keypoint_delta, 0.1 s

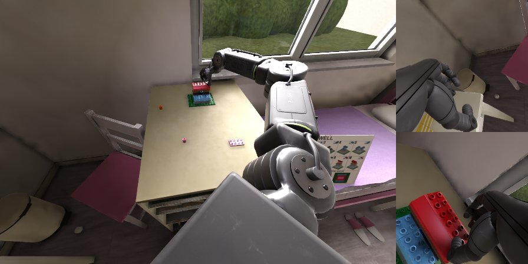R 40 371 720, -6 99 11, -52 -13 85, 22, tips 13 15 90, 13 64 91, 5 36 63, -8 34 56, -17 33 50. L -585 306 -29, 1 100 0, 77 0 -63, 22, tips 14 -16 90, 13 -63 92, 5 -37 63, -8 -34 55, -18 -33 50. Base. Head -45 48. Camera 1294, 0 74 67, 100 0 0

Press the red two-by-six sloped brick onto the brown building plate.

R501516497502500497497499504t500500501i500500500m500501500r500500499l500500500 L500500499503500498496501503t501500500i500500500m500500499r500500500l499500499 E500500
